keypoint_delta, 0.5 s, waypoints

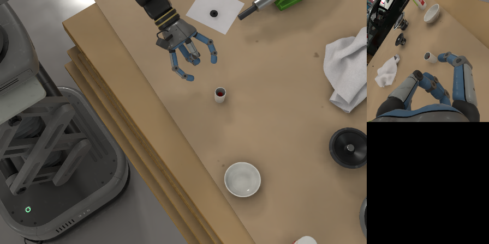R 39 1226 609, 58 46 -67, -29 89 36, 0, tips 0 23 81, 35 0 123, 0 -4 97, -35 0 123. Camera 2084, 0 93 36, 100 0 0

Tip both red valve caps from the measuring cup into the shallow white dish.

R543544456t500501505i500500500m500492488r500500500
